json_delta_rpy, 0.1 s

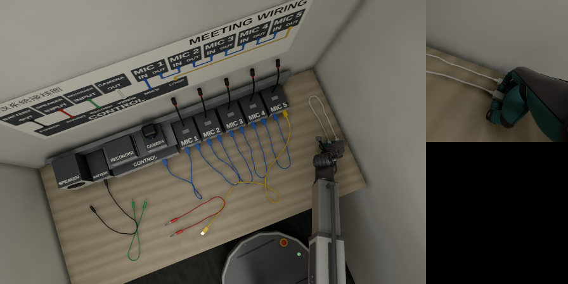R 613 -487 -3, 33 -7 -94, -19 -98 1, 9, tips 17 28 104, 18 67 105, 6 37 87, -9 32 78, -18 32 70. Base. Camera 611 104 1404, 17 -7 -98, -42 -91 0

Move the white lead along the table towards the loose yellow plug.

{"arm": {"grip": 0.02}}
